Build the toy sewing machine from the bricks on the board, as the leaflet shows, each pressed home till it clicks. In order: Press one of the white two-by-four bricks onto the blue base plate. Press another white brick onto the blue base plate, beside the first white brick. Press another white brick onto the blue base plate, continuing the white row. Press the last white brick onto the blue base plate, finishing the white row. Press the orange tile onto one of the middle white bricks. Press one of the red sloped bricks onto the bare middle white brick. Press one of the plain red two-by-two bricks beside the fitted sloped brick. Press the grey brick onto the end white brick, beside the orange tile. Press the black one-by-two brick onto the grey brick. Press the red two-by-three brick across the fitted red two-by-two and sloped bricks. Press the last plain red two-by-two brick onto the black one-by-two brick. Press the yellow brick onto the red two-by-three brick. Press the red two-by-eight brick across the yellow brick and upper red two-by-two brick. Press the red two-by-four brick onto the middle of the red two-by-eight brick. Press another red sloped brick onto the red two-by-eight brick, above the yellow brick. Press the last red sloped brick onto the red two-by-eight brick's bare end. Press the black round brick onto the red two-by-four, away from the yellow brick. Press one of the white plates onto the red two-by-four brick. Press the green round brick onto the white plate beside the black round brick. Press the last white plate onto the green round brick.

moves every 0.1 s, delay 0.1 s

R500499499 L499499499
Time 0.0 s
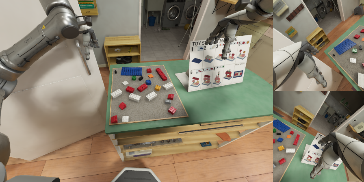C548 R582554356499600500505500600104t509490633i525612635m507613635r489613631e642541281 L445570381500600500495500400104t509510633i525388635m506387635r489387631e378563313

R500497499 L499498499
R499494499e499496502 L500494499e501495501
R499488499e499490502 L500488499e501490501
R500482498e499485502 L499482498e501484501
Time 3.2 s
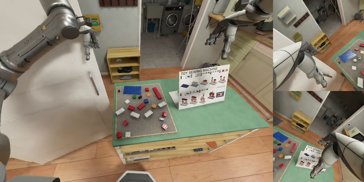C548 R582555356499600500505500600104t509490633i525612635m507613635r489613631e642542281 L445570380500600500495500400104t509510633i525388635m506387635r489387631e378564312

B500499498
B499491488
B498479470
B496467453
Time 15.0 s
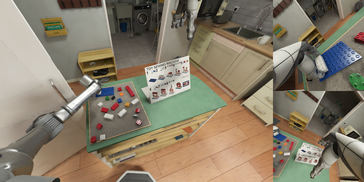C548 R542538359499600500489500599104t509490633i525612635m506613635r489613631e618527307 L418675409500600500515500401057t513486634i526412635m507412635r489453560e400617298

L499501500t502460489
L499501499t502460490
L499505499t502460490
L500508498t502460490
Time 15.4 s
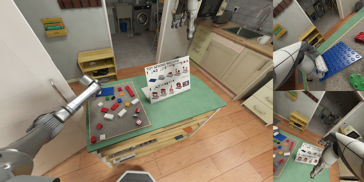C548 R542538359499600500489500599104t509490633i525612635m506613635r489613631e618527307 L418675409500600500515500401057t513486634i526412635m507412635r489453560e400617298

L501511498t502460489
L501514498500500499500t502460489
L501516498t504460490
L501518498t504460490
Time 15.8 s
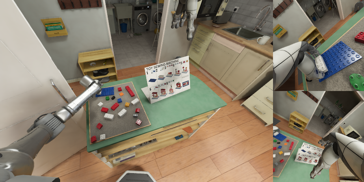C548 R542538360499600500489500599104t509490633i525612635m506613635r489613631e617527308 L418676411500600501515501401057t513486634i525413635m507413635r489453560e401618299

L500516498t504460490
L499514497t504459490
Lt504459490
Lt504459490
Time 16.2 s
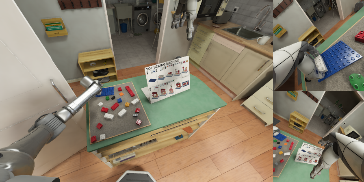C548 R542538360499600500489500599104t509490633i525612635m506613635r489613631e617527309 L418677411500600501515501401057t513487634i525413635m506413635r489453560e401618300

Lt504459490
Lt504459490
L499512497t502469494i499515498m500515497
L500506498t501489499i500505500m500505499
L500499499500500500500t500501500i500499500m500500501e497497501
L500497499m500499500
Li500499500
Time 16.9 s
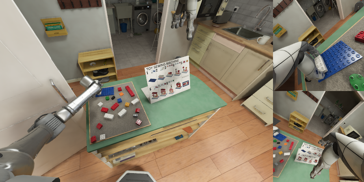C548 R542538360499600500489500599104t509490633i525612635m506613635r489613631e617527307 L418677410500600501516501401059t512488634i525413635m507413635r489453560e401617299

Lt500499500i500499500m500499500
L501496497500501500500t500502500i500497500m500497500
L502490495500503500500t499506500i500493500m500493500r500501503
L504485493500506500500t499508500i500491500m500490500r500501506
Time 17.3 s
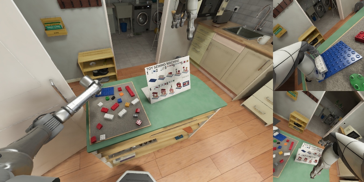C548 R542538359499600500489500599104t509490633i525612635m506613635r489613631e618527307 L418676409500600501515501401063t512490634i525410635m507410635r489453560e400617298

L507484485500512500500t499508500i500490500m500489500r500501506
L511485478500519500500m500493500r500501506
L514487471500525500500i500498500m500498500r500502505
L516490467499529500500r500502504
